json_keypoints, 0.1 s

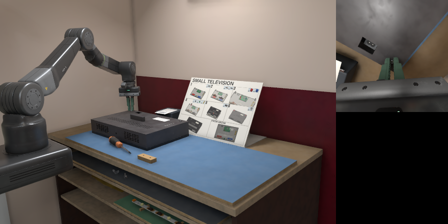R 734 247 101, 0 0 -100, -62 79 0, 7. Base. Camera -351 -1159 482, 68 70 -23, 71 -70 -4
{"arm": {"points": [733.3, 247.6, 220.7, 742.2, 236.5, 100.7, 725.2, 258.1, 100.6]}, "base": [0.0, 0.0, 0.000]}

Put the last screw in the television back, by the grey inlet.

{"arm": {"points": [733.3, 247.8, 220.6, 746.4, 230.5, 100.7, 720.7, 264.3, 100.5]}, "base": [0.0, -0.2, 0.000]}
